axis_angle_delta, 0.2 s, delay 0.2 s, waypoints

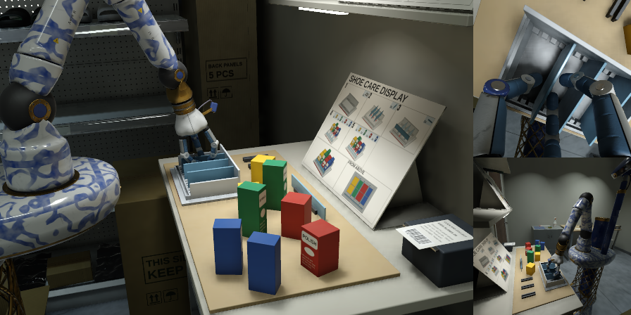R 476 105 926, 26 1 -97, -19 -98 -6, 26, tips 0 -24 146, 18 10 146, -17 10 146. Base. Camera 62 -1067 1388, 38 86 -35, 91 -42 -4

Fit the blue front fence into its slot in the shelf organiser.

position: 0.3 -0.6 3.1; rotation: -0.81 -0.59 -0.07 0.5; gripper: 4.0; thumb: 0.0 -0.4 0.0; index: 0.7 0.4 0.0; middle: -0.7 0.4 0.0
base: 0.0 0.0 0.0
